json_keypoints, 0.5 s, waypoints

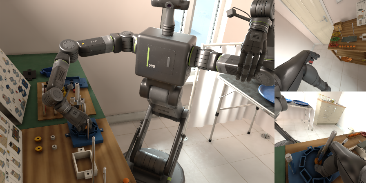R 461 -215 39, -36 3 -93, 0 100 3, 20, tips 15 26 124, 23 62 124, 6 60 126, -10 43 56, -22 42 51. L 420 397 477, 0 0 -100, -100 0 0, 96, tips 15 12 123, 21 -106 124, 4 -106 125, -13 -107 122, -28 -104 102. Base. Camera 1345 381 816, -82 -32 -47, -40 91 8
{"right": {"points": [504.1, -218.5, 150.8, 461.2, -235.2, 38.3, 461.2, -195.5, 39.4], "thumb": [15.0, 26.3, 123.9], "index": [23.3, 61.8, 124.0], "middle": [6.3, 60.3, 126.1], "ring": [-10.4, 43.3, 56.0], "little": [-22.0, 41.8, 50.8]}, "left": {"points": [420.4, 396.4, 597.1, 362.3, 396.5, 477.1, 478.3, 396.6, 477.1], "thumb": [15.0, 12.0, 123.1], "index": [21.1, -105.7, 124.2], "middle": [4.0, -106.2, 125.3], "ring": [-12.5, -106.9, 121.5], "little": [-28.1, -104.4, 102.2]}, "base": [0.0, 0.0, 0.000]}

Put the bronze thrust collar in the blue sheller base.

{"right": {"points": [503.9, -218.8, 150.4, 460.9, -237.7, 37.8, 460.9, -193.7, 39.0], "thumb": [14.9, 23.7, 123.8], "index": [23.2, 64.5, 124.4], "middle": [6.8, 63.1, 126.0], "ring": [-10.2, 43.3, 55.8], "little": [-21.5, 41.5, 51.1]}, "left": {"points": [420.6, 396.2, 597.1, 362.4, 396.2, 477.2, 478.4, 396.3, 477.1]}, "base": [0.1, 0.0, 0.000]}
